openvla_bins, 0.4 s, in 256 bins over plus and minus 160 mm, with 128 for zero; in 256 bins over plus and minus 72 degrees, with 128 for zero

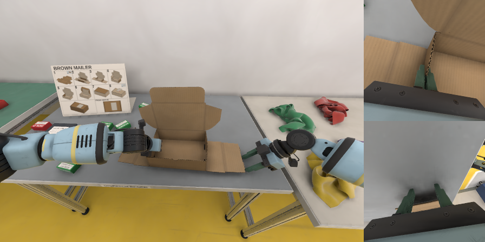R 283 182 550, -57 57 59, -12 66 -74, 50. L -126 122 605, 13 27 95, 99 2 -14, 3. Base. Head 0 42. Camera 518, 0 -74 -67

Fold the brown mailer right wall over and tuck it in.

111 116 120 128 128 128 117 128 128 128 128 127 129 3 128 128 128 128 128
